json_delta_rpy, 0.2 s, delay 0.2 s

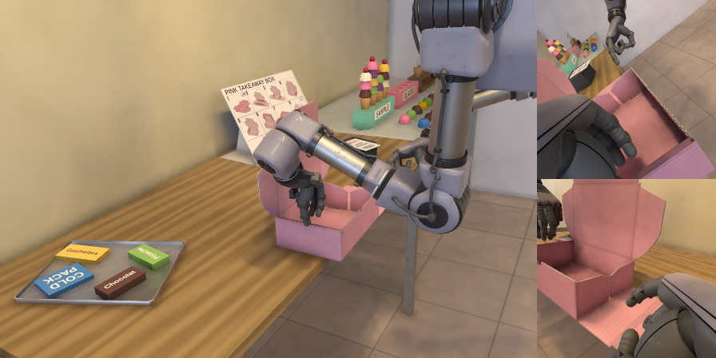R 256 -264 843, -8 54 -84, 91 38 15, 16, tips 24 44 94, 26 110 121, 5 40 64, -11 38 58, -27 36 54. L 349 119 885, 0 -7 -100, -3 100 -7, 28, tips 15 -25 125, 22 -68 125, 5 -68 125, -11 -40 66, -27 -38 59. Base. Camera -138 1013 1387, 52 -77 -37, -84 -53 -6

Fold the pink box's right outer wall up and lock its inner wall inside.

{"right": {"position": {"x": -4.6, "y": -3.9, "z": -2.6}, "rotation": {"roll": -2.9, "pitch": -0.9, "yaw": 1.4}, "grip": 0.16}}
